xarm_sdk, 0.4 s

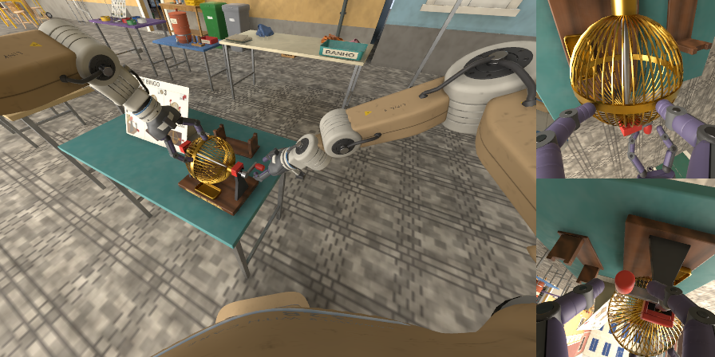R 523 -57 159, 57 44 -69, -77 59 -25, 46, tips 0 -32 146, 0 31 146. L 566 139 232, 15 -43 -89, 72 -57 39, 66, tips 0 41 146, 0 -41 146. Base. Camera 99 -12 592, 64 -10 -76, -16 -99 0
right.set_servo_cartesian([523.1, -57.2, 158.9, -159.9, 42.5, -113.8])
right.set_gripper_position(310)
right.move_thumb(0.0, -31.6, 145.8)
right.move_index(0.0, 31.0, 146.4)
left.set_servo_cartesian([566.2, 139.2, 231.8, 156.4, 13.0, 46.0])
left.set_gripper_position(442)
left.move_thumb(0.0, 41.4, 146.1)
left.move_index(0.0, -40.8, 146.2)
base.move(0.0, 0.0, 0.0)

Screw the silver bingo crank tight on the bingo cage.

right.set_servo_cartesian([504.8, -41.4, 160.6, -134.9, 44.3, -92.8])
right.move_thumb(0.0, -31.4, 145.8)
right.move_index(0.0, 31.0, 146.3)
left.set_servo_cartesian([566.2, 138.7, 229.6, 156.5, 13.0, 46.1])
left.set_gripper_position(343)
left.move_thumb(0.0, 37.4, 146.1)
left.move_index(0.0, -36.0, 145.7)
base.move(0.0, 0.2, 0.0)
